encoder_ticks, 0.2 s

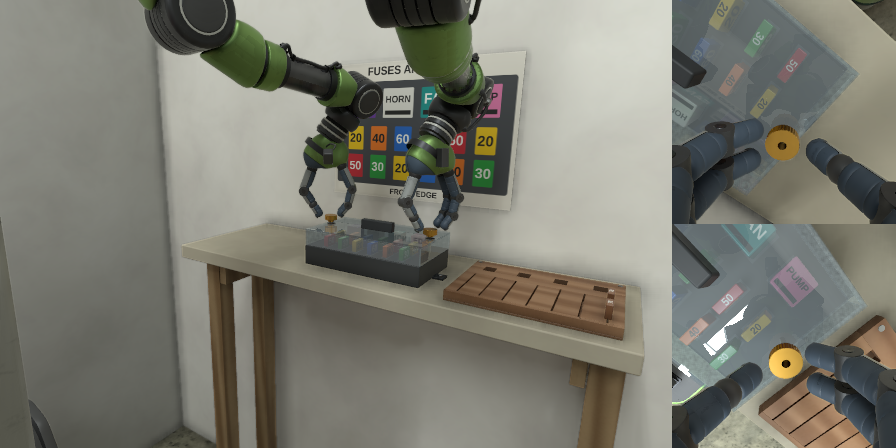R joints -8 31 49 25 -107 46, 589 -110 954, 4 -5 -100, 81 -58 6, 29, tips 0 -24 145, 12 23 146, -12 23 146. L joints -17 31 50 -24 -107 -43, 591 109 952, 5 -6 -100, -53 85 -8, 30, tips 0 24 146, 12 -22 147, -12 -23 147. Torso joints 834. Base. Camera -151 -390 1118, 82 53 -22, 55 -84 1
1954,2406,2607,2333,828,2573,29,0,-24,145,12,23,146,-12,23,146,1860,2397,2620,1773,829,1560,30,0,24,146,12,-22,147,-12,-23,147,834,0,0,2048

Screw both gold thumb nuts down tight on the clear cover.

1921,2445,2539,2128,753,2198,29,0,-23,146,12,23,146,-12,23,146,1892,2445,2540,1978,756,1937,30,0,24,146,12,-22,146,-12,-23,147,834,0,0,2048
